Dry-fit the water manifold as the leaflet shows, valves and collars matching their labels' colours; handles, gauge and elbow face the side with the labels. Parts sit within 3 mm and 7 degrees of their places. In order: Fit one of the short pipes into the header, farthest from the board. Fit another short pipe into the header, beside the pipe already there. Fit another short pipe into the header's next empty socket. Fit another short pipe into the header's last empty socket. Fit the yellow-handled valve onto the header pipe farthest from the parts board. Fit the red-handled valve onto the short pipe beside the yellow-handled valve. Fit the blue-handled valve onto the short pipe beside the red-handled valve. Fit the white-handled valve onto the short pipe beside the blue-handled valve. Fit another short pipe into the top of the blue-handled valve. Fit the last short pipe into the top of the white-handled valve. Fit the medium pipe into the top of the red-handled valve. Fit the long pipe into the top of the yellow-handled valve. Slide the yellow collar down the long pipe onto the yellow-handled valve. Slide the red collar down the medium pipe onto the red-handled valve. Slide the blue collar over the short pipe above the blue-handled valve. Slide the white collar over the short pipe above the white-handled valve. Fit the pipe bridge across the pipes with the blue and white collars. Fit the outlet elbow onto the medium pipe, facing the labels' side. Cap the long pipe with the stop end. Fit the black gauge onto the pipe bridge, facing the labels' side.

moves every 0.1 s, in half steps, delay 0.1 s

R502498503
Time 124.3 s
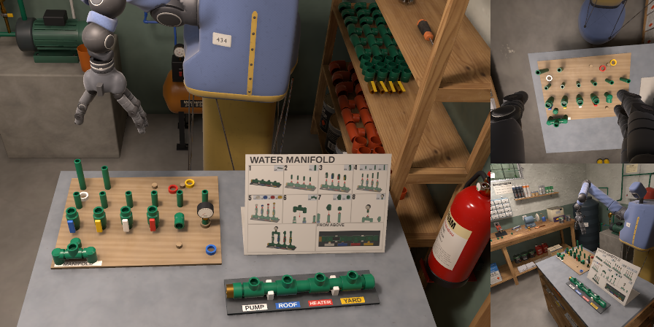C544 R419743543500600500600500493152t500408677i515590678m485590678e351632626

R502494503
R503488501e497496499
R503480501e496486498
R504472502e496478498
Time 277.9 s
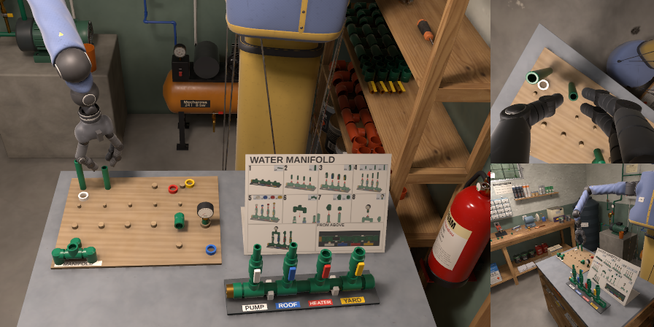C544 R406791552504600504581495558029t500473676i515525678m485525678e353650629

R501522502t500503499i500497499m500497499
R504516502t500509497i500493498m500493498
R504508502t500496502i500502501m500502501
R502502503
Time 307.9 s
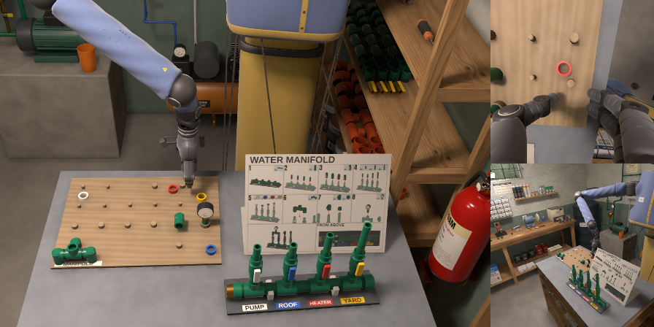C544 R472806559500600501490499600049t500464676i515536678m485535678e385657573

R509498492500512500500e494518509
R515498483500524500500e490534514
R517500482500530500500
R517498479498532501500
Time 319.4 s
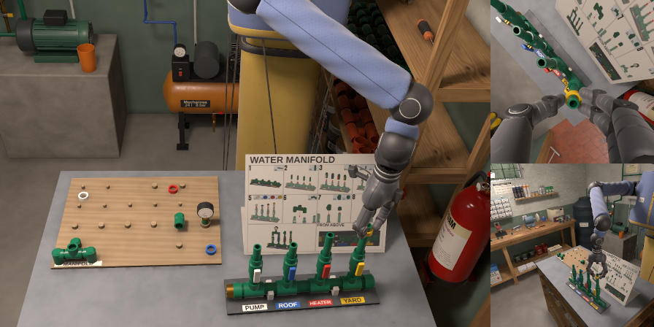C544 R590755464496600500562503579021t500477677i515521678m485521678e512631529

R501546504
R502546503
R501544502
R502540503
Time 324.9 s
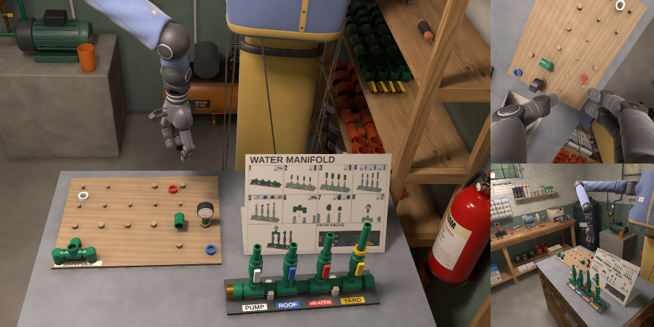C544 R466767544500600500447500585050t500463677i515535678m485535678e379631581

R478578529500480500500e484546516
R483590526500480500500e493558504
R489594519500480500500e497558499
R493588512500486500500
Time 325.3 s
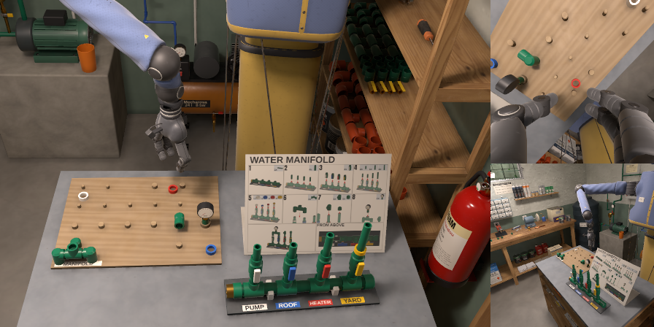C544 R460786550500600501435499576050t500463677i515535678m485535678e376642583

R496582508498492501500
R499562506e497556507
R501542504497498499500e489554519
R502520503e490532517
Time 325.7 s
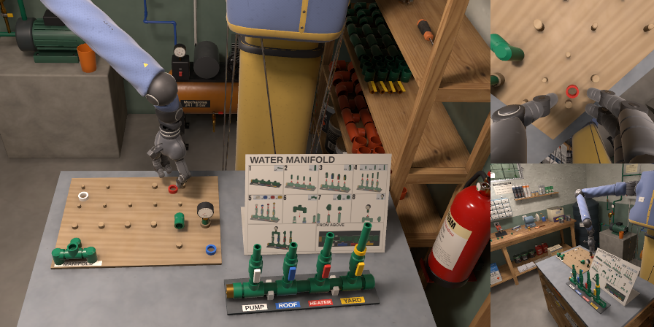C544 R459804552499600501429498570050t500463677i515535678m485535678e378654581

Re495514511
R503496501500500500500
hold
hold
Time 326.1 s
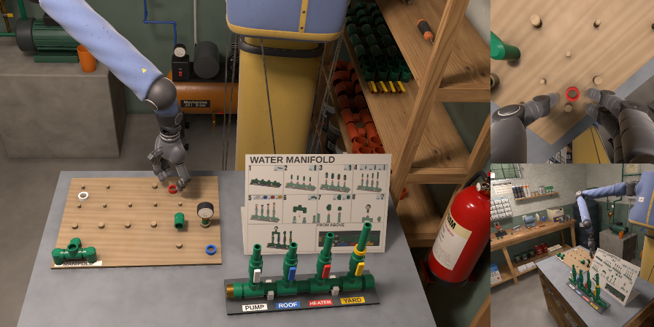C544 R459807552499600501428499570050t500463677i515535678m485535678e377658583

R504504502t500504500i500495500m500496500e496514508
R504512502t500505500i500494500e497526509
R502518503t500505500m500496500e496532512
R504520502i500497499e497528509
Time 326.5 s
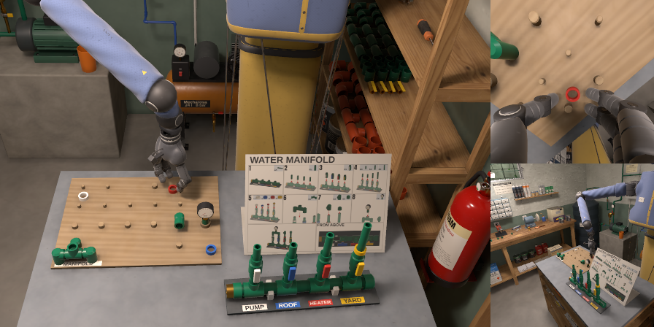C544 R459809552499600501428499570044t500466677i515532678m485533678e377660583

R504520502t500510498i500492498m500492499e497522507
R503516501t500503499i500497499m500499500
R501510502t500508498i500494499m500494499
R502506503t500496501i500504501m500502501
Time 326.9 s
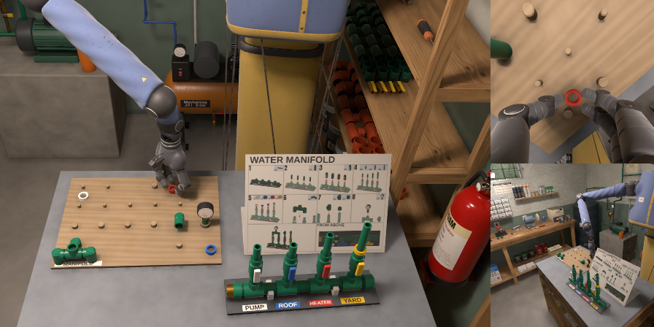C544 R459813552499600501428499570030t500473675i515525677m485527677e377665584

Ri500504501
hold
Rt500496501
Rt500496501
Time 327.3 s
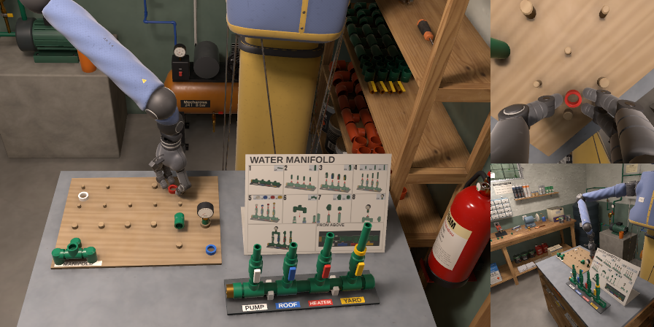C544 R459814552499600501428499570034t500471676i515528678m485527678e377666584

Rt500502501i500496500m500497500
Rt500503501m500496500
hold
R501500502t500505500i500496500m500495500
Rt500506498i500497499m500497499
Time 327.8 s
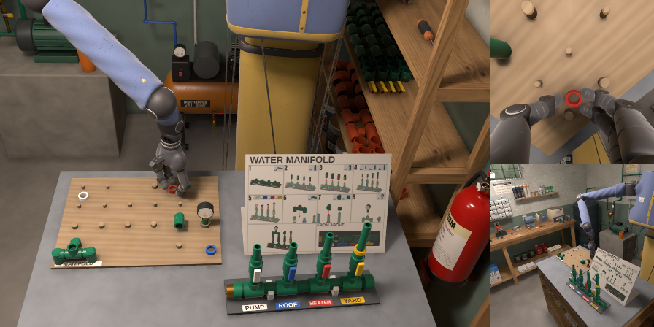C544 R459814552500600500428499570029t500473677i515525678m485524678e377666584

Rt500518493i500487496m500488496
Rt500527488i500479492m500480492
Rt500520492i500483495m500484495
Rt500517493i500485495m500486495
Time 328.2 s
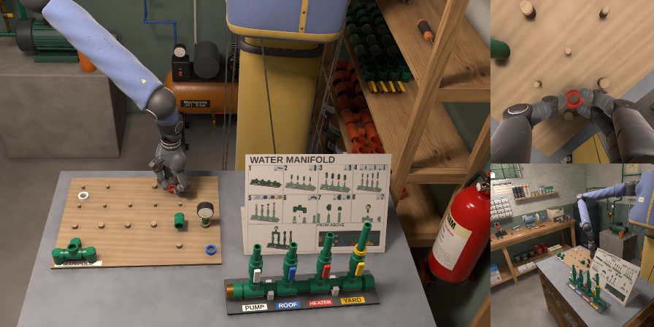C544 R459814552499600501428499570019t500479675i515521677m485520677e377666584

Rt500516494i500486496m500487496
Rt500515494i500487495m500488496
Rt500514495i500488496m500489496
hold
Rt500513495i500489496m500490496
Rm500490497
Rt500513496m500491497
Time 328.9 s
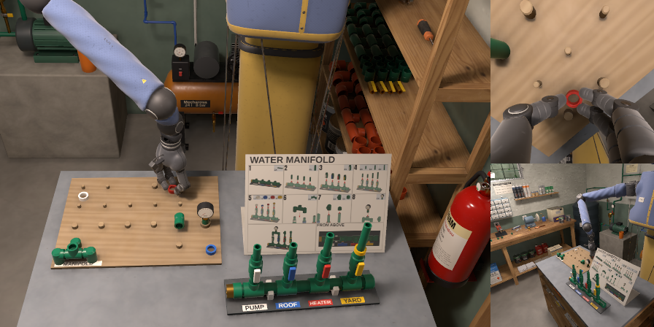C544 R459814552499600501428499570019t500478675i515521677m485520677e377666584

R501496502t500512496
R501490502i500490497
R504484502
R504474502t500511496i500491497m500492497
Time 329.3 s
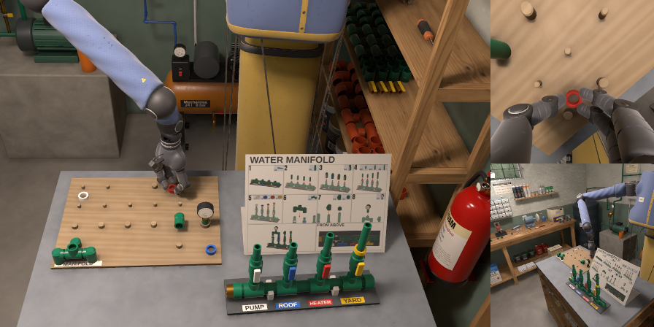C544 R459813552499600501428499570020t500478676i515521677m485520677e377666584

R501466502m500492498
R501464502t500510496m500493498
R503466501
R503470501i500492498
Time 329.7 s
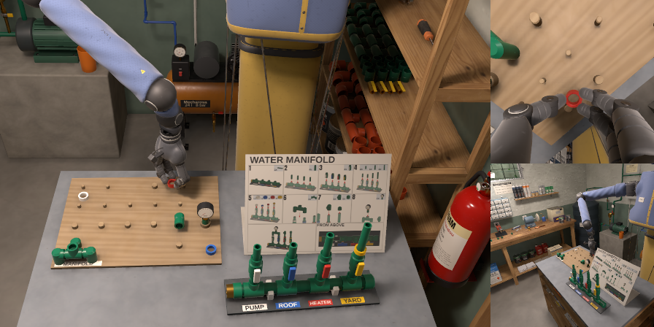C544 R459807552499600501428499570020t500478676i515521677m485520677e375662586

R503478501t500510497
R501488502
R502494503t500509497
hold
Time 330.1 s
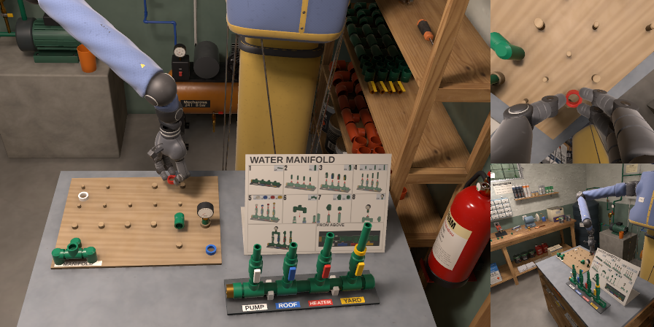C544 R459803552499600501428499570020t500478676i515521678m485520677e374660586

Rt500508497i500493497m500494498
R503496501m500495498
R505482497t500507497e497486499
R511464491i500494498
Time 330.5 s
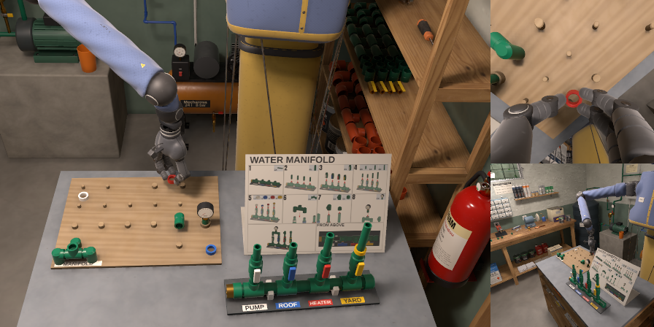C544 R459803552499600501428499570020t500478676i515521677m485520677e374660586

R523448473t500509497i500493498m500494498
R534442453t500511496i500492497m500493498
R544444437500498500500t500512496i500490497m500492498
R554450426t500513496m500491497e543474445
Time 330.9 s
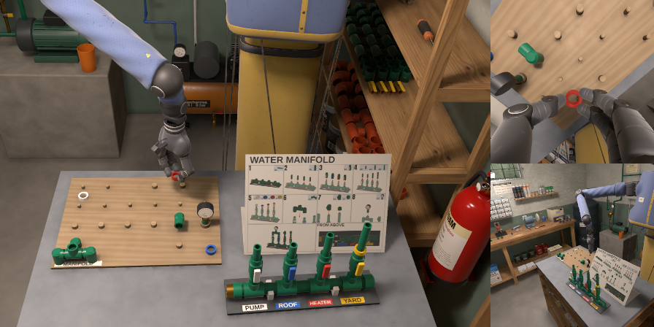C544 R465792544500600500428499570020t500478676i515521677m485520677e377654582

R556454419499498503500e553474435
R558458418498496501500e557476438
R559462419t500510496i500491497m500492497
R559460422t500509497m500493498
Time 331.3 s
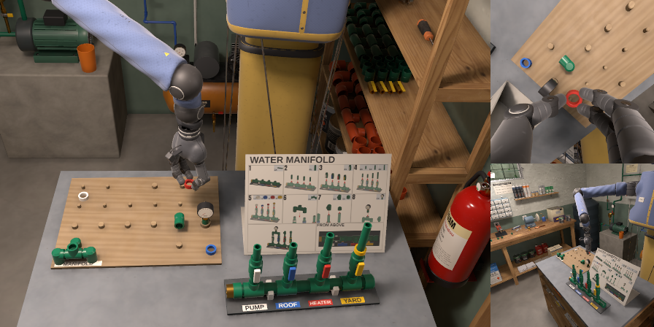C544 R477783526499600500427499568020t500478676i515521677m485520677e389648568

R565458420498498501500t500508497i500492498m500494498
R567462424i500493498
R569462427498498501500t500508497
R575460428m500495498e574482448
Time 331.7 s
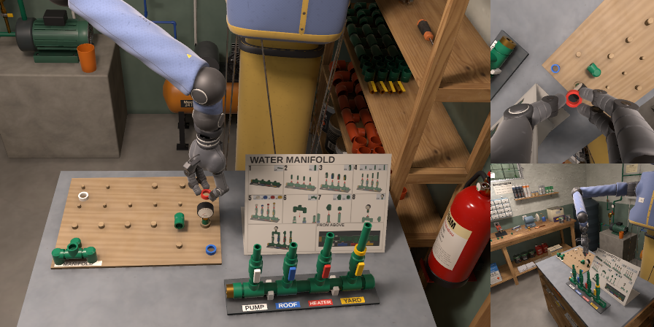C544 R491775509499600500426499567020t500478676i515521677m485520677e403645556

R576462434498496501500e575478450
R579462438t500507497
R582460440497498499500
R584464446497498499500t500508497
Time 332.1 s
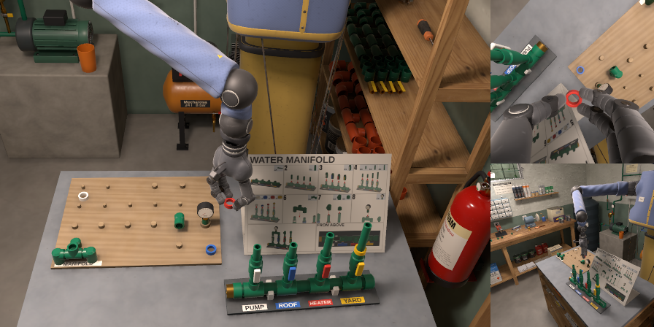C544 R508767494499600500425499566020t500478676i515521677m485520677e420640545

R587460446497498499500t500510497i500492498m500494499e587468461
R589462450498498501500t500511496i500491497m500493498e600450462
R593460455498496501500e596464467
R593460459t500510497e588484473
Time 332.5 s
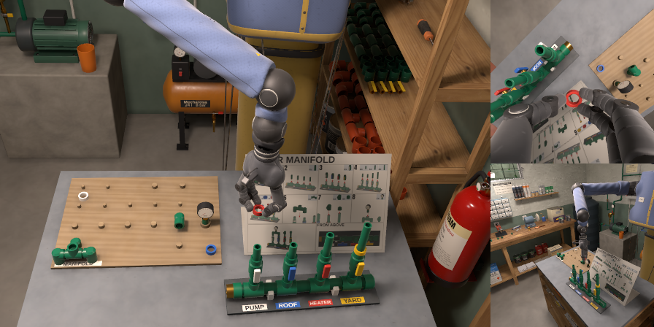C544 R527759482498600499423499564020t500478676i515521677m485520677e440632536

R594462461497498499500t500509497e591488475
R595464463
R596466464497498499500i500492498m500494498
R594470468t500508497i500493498
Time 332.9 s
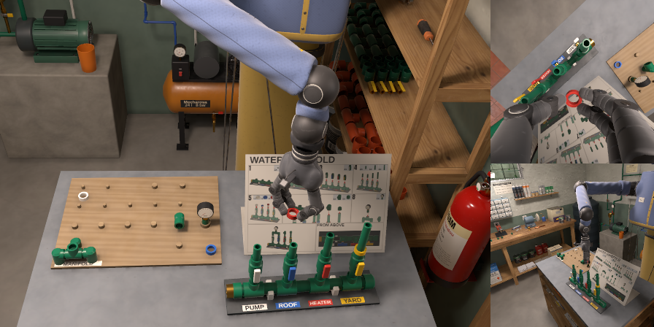C544 R548751473499600498422500563020t500478676i515521677m485520677e461628531

R589476471500498500500e602492487
R577484475e595478494
R555496482m500495499e574490496
R532506490e544506497
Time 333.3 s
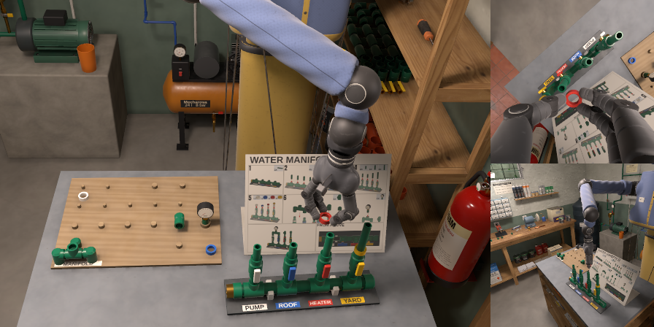C544 R566747466498600499422499562020t500478676i515521677m485520677e482625528

R515506497
R504500499
hold
Rt500507498i500494498
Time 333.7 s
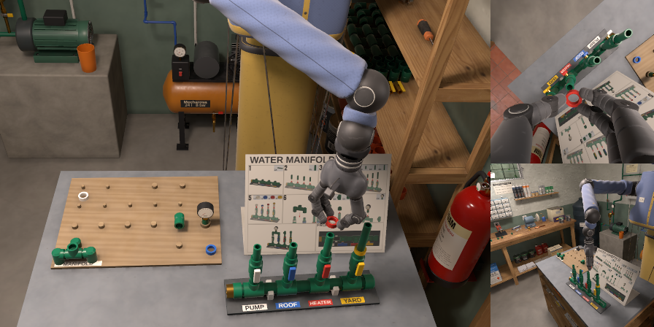C544 R568749465499600498422500562020t500478676i515521677m485520678e487625528

hold
Rt500506498
Rm500496499
R504498502i500495499
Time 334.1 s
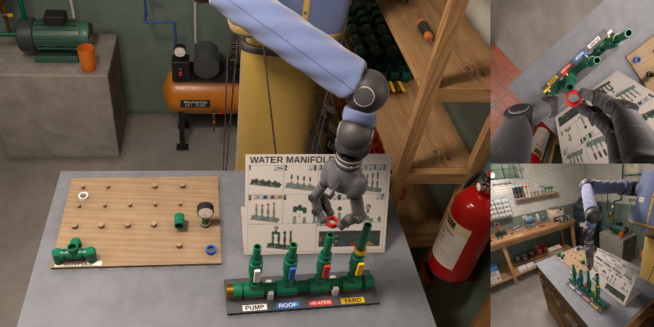C544 R569749465499600498422500562020t500477676i515521677m485520678e487625528

hold
Rt500506498
R502496503
Rt500505498
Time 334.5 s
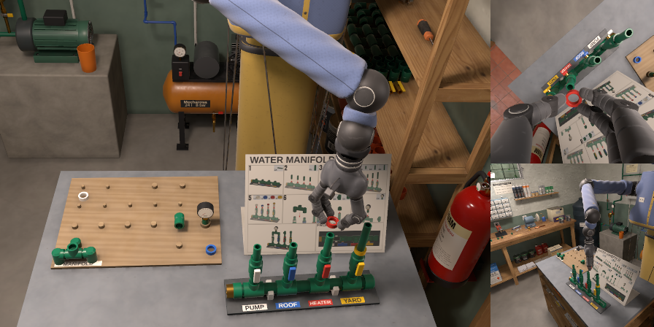C544 R569749465499600498422500562021t500477676i515521678m485520678e487625528

R501500497i500495499m500497499
R499506488502500499500
R500512486t500505499
R501514487501500497500
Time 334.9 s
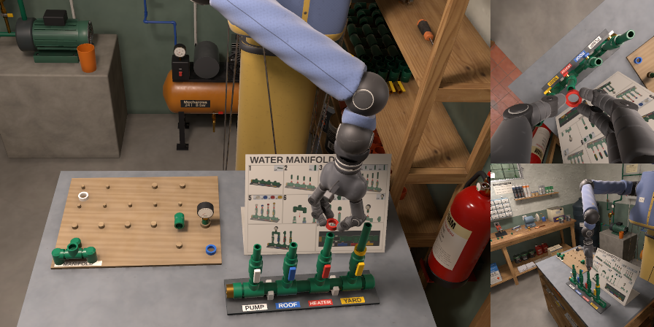C544 R568750463499600499422500562021t500477676i515521678m485520678e488626528

R502514492
R501514497
R501514502t500504499i500497499m500498499
R502514503t500503499m500499499
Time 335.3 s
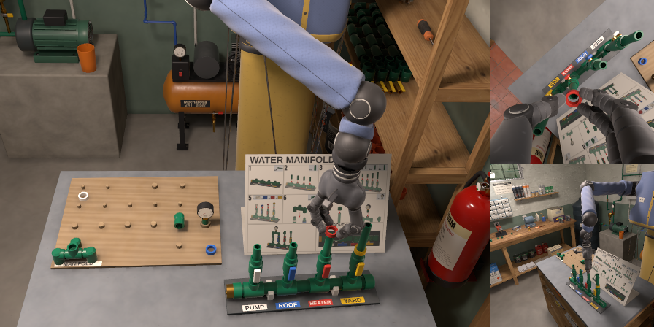C544 R568753461500600499422501562021t500477677i515521678m485520678e488629528

R502518503t500502499i500498499
R501524502
R501530502t500503499m500499500
R502536503t500505498i500496498m500497499
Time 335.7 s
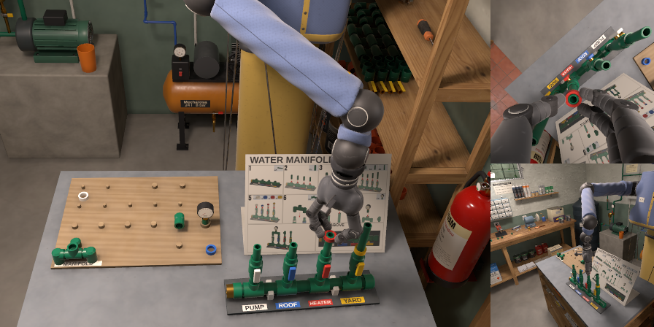C544 R568759461500600499422501562022t500477677i515522678m485520677e489632527

R502540503t500507498i500494498m500496499
R504540502
R503538501t500508497i500494498m500495498
R501534502
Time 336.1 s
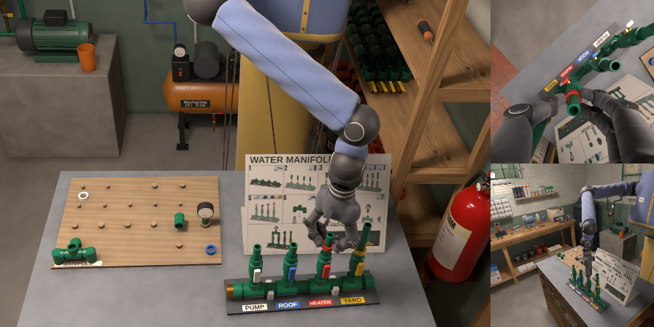C544 R568768461501600500422501562021t500477676i515521677m485520677e490638527

R502526503m500495499
R502516503
R502508503
hold
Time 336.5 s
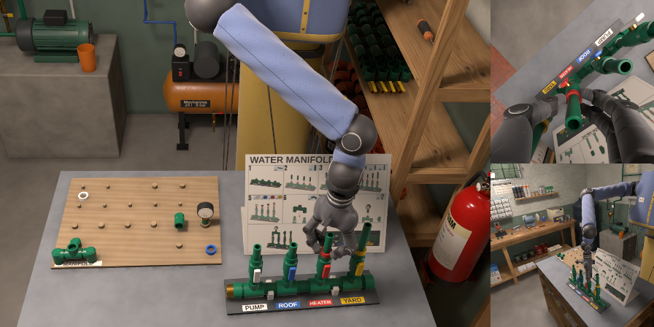C544 R568773461500600499422501562020t500478676i515521677m485520678e491642527

hold
Rt500505499i500495499m500496499
R502496503t500502500i500498500m500499500
Rt500499500i500501500m500501500
R503494501t500498500i500502500m500502500
R503486501t500497500i500504500m500504500
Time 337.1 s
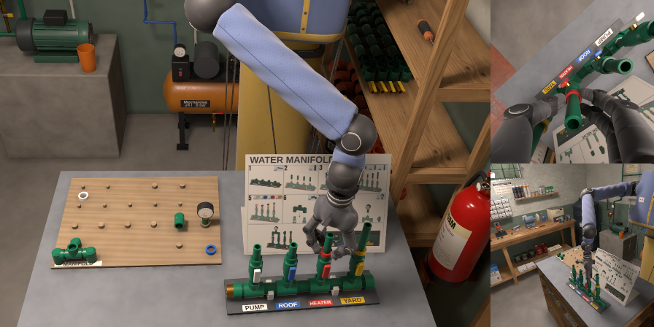C544 R568773461501600499422501562022t500477677i515522678m485521678e491642527

R502476503t500496500i500504500m500505500
R502462503t500489500i500512500m500513500
R502446503t500489500i500510500
R501430502
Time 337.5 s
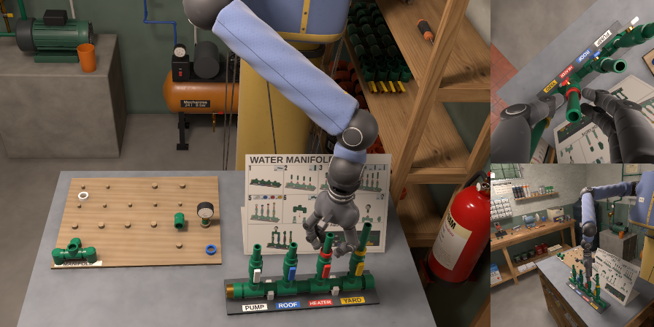C544 R568769461501600499422501562033t500471677i515527678m485527678e490639527

R499424503
R491432508
R476452514i500501500m500501500
R454468521
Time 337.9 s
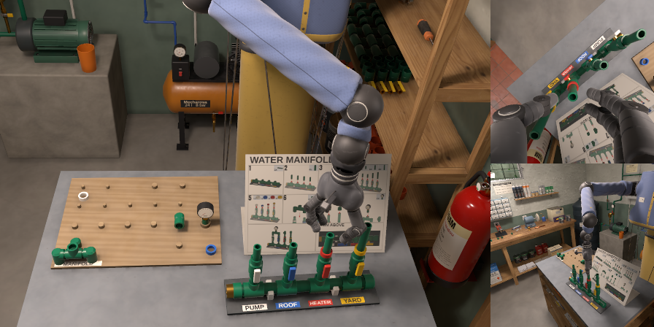C544 R567754462501600499422501562049t500463677i515535678m485535678e486630528

R432480531503498501500
R415492538e418484511
R405500542
R405508545501498502500
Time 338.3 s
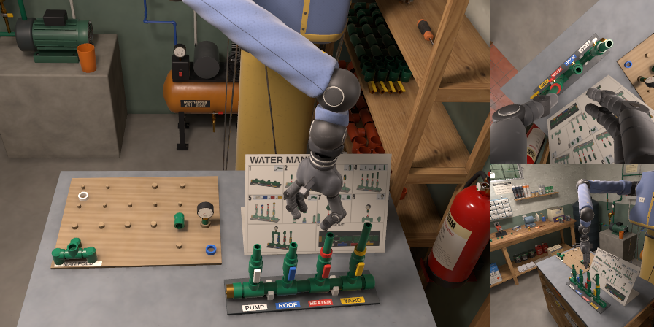C544 R553749468500600499421501561050t500463677i515535678m485535678e470624530

R405512545
R406514544503498501500
R405518542
R410528541501498502500e420508527
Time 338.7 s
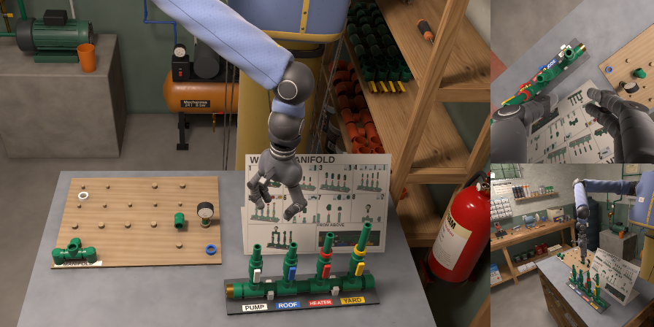C544 R531752477500600499420501560050t500463677i515535678m485535678e448623535

R415534538501498502500
R422542535501498502500
R432548531
R444556528500498500500
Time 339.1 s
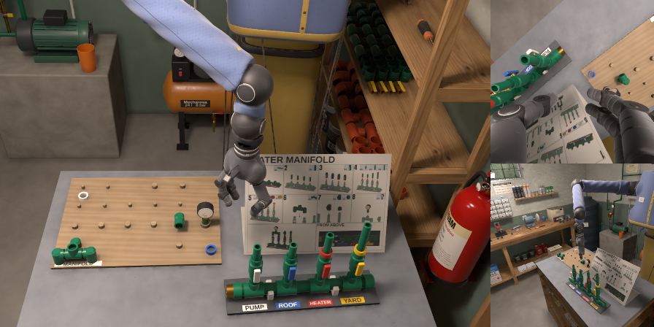C544 R511760485500600500419500559050t500463677i515535678m485535678e431626541

R449564525
R455574523501498502500e474546508
R462582518e483548504
R471592515500498500500e493554500
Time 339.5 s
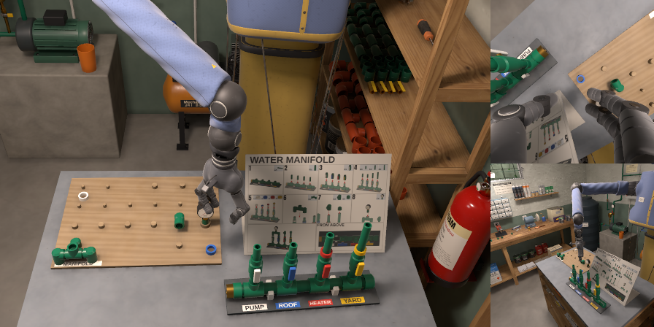C544 R499775490500600500418500558050t500463677i515535678m485535678e422634544

R479596512e499564498
R487588509498498501500
R492582506
R496564505
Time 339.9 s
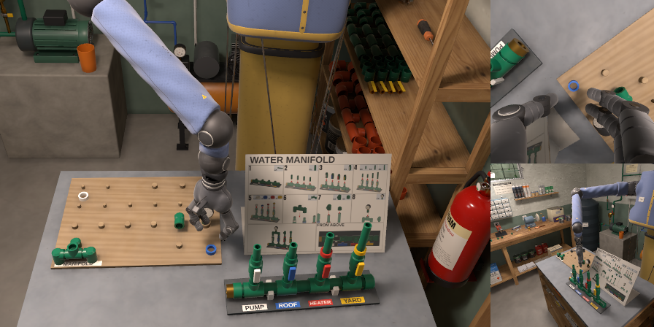C544 R493796492499600501418499557050t500463677i515535678m485535678e422646543

R499542503e498546504
R502520503e494534506
hold
hold
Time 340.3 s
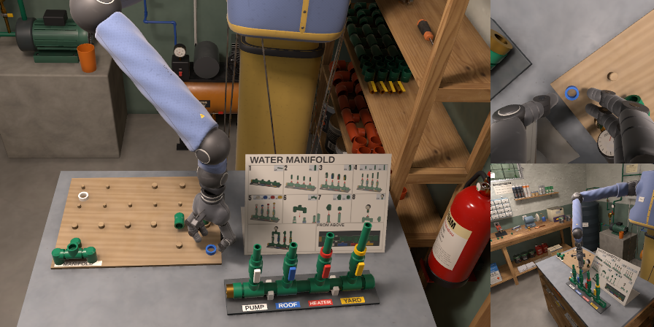C544 R492807492499600501418499557050t500463677i515535678m485535678e422655543

hold
hold
hold
R502496499
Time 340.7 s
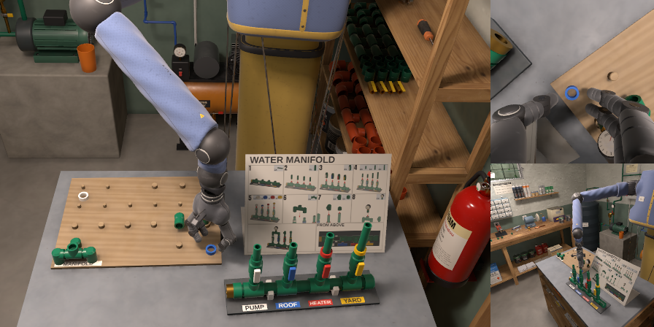C544 R493807493499600500418499557050t500463677i515535678m485535678e422655544

hold
hold
hold
R503504501t500505500i500495500m500495500
R503514501
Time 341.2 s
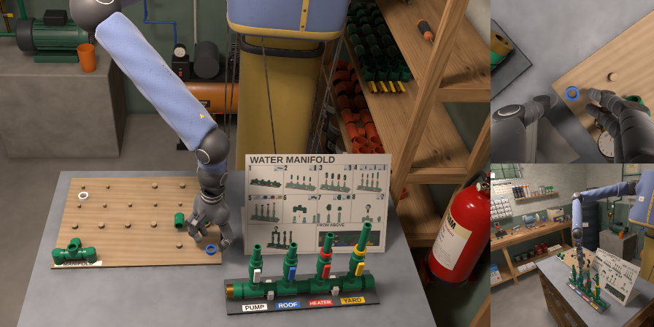C544 R493807492499600500418499557050t500463677i515535678m485535678e422655543

R504520502t500505500
R503520501500500500500
R503518501t500510497i500493498m500493498
R502516503t500503499i500498500m500498500
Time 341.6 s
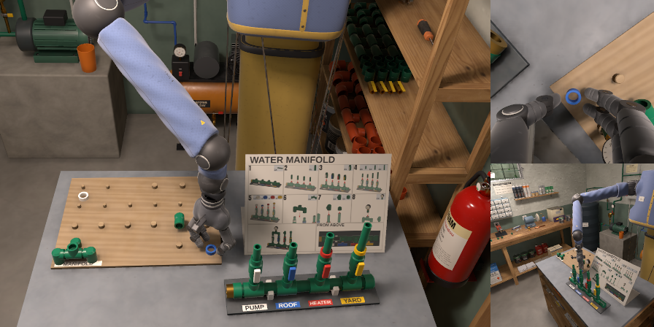C544 R493812492499600501417499556039t500469677i515531678m485531678e424658543

R502510503t500509498i500493499m500493499
R501506502t500496502i500502501m500502501
hold
hold
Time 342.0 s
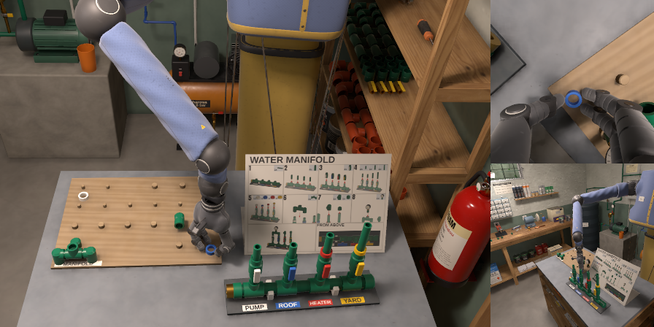C544 R493814492499600501417499556030t500474676i515526677m485526677e425661543

Rt500496501
Rt500497500
Rt500503500i500496500m500496500
Rt500504500
Ri500495500m500496500
Rt500505500i500496500m500496500
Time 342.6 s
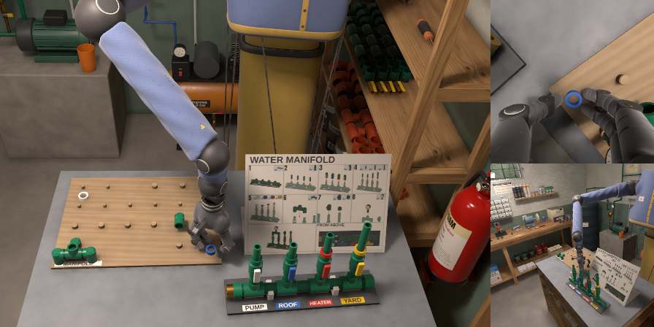C544 R493814492499600500417499556031t500472676i515526678m485526678e425661543

Rt500501500i500499500m500499500
Rt500507498i500495499m500495499
Rt500515494i500489496m500488496
Rt500520492i500484495m500484495
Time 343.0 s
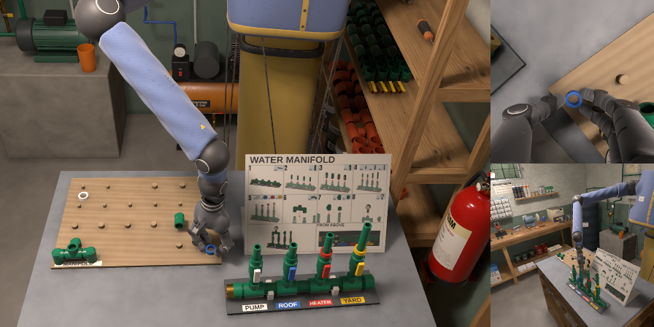C544 R493814492499600500417499557023t500477676i515522678m485523678e424661543

Rt500517493i500486495m500486495
R503490501t500516494i500488496
R501482502t500515494m500488496
R501472502t500514495i500490497
